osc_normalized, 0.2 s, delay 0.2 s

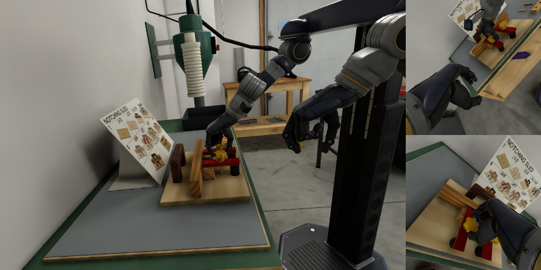R 524 -57 118, 1 0 -100, 89 -45 0, 20, tips 8 22 124, 17 69 126, 7 45 63, -10 43 56, -22 41 51. L 424 221 215, 0 0 -100, -77 64 0, 38, tips 15 -20 124, 24 -73 125, 7 -73 125, -10 -40 66, -21 -39 60. Base. Camera 775 545 417, -30 -90 -33, -93 35 -11

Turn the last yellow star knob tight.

[0.003, 0.008, 0.021, 0.000, 0.000, 0.013, 0.53, -0.033, -0.053, 0.002, 0.002, 0.051, 0.008, 0.000, 0.000, 0.000, 0.000, 0.000, 0.000, 0.000, 0.000, 0.000, 0.000, 0.000, 0.000, 0.000, 0.000, 0.000, 0.19, 0.000, 0.000, 0.000, 0.000, 0.000, 0.000, 0.000, 0.000, 0.000, 0.000, 0.000, 0.000, 0.000, 0.000, 0.000, 0.000, 0.000, 0.000]
